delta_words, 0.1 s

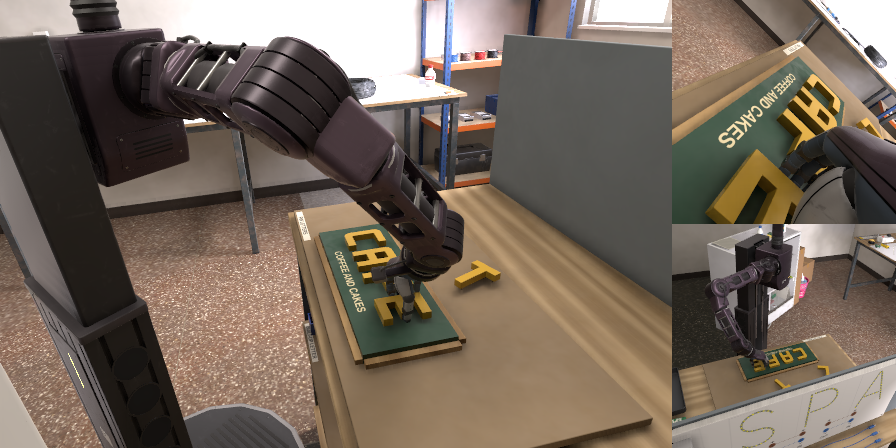R 78 446 577, 0 100 1, -21 -1 98, 41, tips 13 12 104, 19 65 105, 3 66 105, -11 66 102, -23 61 92. Base. Camera 1341, -3 45 89, 100 7 0

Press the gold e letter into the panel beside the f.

R up 1 near 1 tipaway 0 close 15t506552473i499470491m500483495r500494499l500497500 B500500500
